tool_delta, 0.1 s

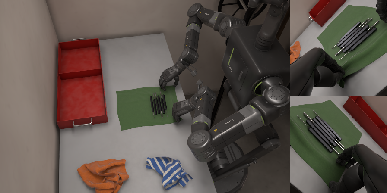R 142 1213 1022, -1 100 0, -94 -1 -34, 47, tips 15 16 124, 21 77 126, 4 78 126, -13 78 122, -28 79 109. L 177 1204 820, -3 100 0, 100 3 -3, 0, tips 14 -47 123, 22 -50 126, 5 -45 124, -13 -47 122, -28 -49 109. Base. Camera 1234, 0 79 62, 100 0 0

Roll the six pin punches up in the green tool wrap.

R500500506500500500499t499500500i500500500m500500500r500500500l500500500 Lt507464477i497525487m500509494r500500500l500500500 B500500500
